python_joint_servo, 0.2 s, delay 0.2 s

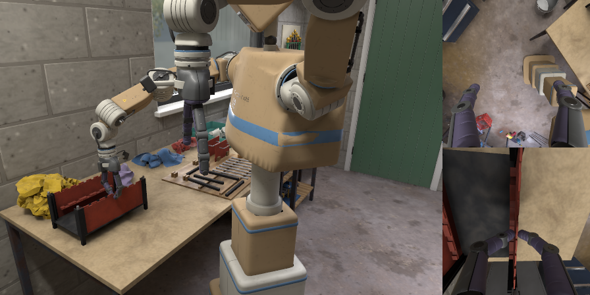R joints 85 -4 -134 33 -56 35 10, 504 -179 126, -3 5 -100, -64 77 6, 4, tips 0 -10 145, 0 10 146. L joints 158 42 -135 110 -84 45 -129, 321 363 469, 0 0 -100, 0 -100 0, 126, tips 0 75 146, 0 -74 147. Torso joints 633. Base. Camera 432 899 672, -27 -90 -34, -96 28 1
right.servo_j([1.477, -0.065, -2.344, 0.579, -0.976, 0.606, 0.170])
right.gripper.move(0.004)
right.move_thumb(0.000, -0.010, 0.145)
right.move_index(0.000, 0.010, 0.146)
left.servo_j([2.757, 0.736, -2.354, 1.928, -1.462, 0.778, -2.248])
left.gripper.move(0.126)
left.move_thumb(0.000, 0.075, 0.146)
left.move_index(0.000, -0.074, 0.147)
torso.move(0.633)
base.move(0.000, 0.000, 0.000)

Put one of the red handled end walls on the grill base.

right.servo_j([1.612, 0.154, -2.125, 0.976, -1.097, 0.381, 0.202])
right.gripper.move(0.013)
right.move_thumb(0.000, -0.016, 0.145)
right.move_index(0.000, 0.015, 0.146)
left.servo_j([2.759, 0.736, -2.352, 1.932, -1.463, 0.779, -2.244])
base.move(0.000, 0.000, -0.001)
